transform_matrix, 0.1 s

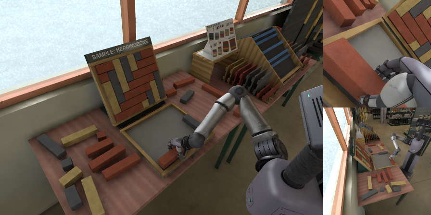R 460 -191 868, 1 2 -100, 86 -51 0, 42, tips 12 12 105, 18 67 105, 4 67 105, -10 68 102. Base. Camera 394 427 1720, 18 -73 -66, -96 -29 6
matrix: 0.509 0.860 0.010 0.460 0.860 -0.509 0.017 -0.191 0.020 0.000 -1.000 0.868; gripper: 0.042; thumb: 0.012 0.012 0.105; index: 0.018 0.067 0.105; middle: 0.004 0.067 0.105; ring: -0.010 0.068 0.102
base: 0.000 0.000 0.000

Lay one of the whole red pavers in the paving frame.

matrix: 0.510 0.860 0.011 0.458 0.860 -0.510 0.014 -0.188 0.018 0.002 -1.000 0.855; gripper: 0.027; thumb: 0.014 0.051 0.091; index: 0.017 0.044 0.100; middle: 0.004 0.055 0.102; ring: -0.010 0.062 0.102
